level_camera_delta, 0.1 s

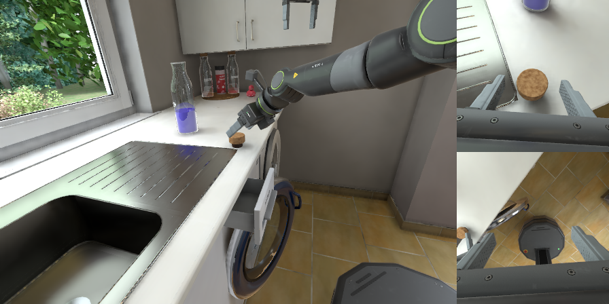R 264 -79 897, 0 100 0, 91 0 42, 110. L 24 211 628, -54 65 53, 70 0 71, 79. Camera 1089, -3 41 91, 100 7 0

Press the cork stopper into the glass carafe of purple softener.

R500500500500500500500 L489521510
